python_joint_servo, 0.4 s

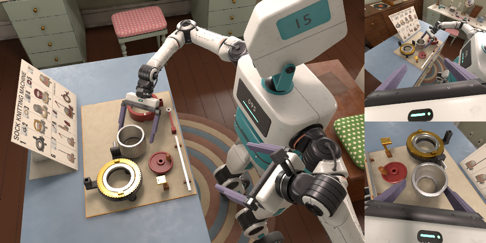R joints 60 70 -65 113 -95 51 -11, 515 -227 74, 44 47 -76, 75 -66 3, 128. L joints 91 71 -32 107 -46 97 3, 338 227 430, 22 -73 -64, -86 -46 22, 128. Torso joints 362. Base. Camera 612 559 1161, -22 -57 -79, -93 38 -2
right.servo_j([1.044, 1.228, -1.132, 1.967, -1.650, 0.885, -0.200])
right.gripper.move(0.128)
left.servo_j([1.585, 1.242, -0.552, 1.865, -0.801, 1.694, 0.061])
left.gripper.move(0.128)
torso.move(0.362)
base.move(0.000, 0.000, 0.000)

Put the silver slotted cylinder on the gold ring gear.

right.servo_j([1.034, 1.188, -1.142, 1.933, -1.631, 0.888, -0.233])
right.gripper.move(0.088)
left.servo_j([1.585, 1.243, -0.551, 1.863, -0.799, 1.695, 0.060])
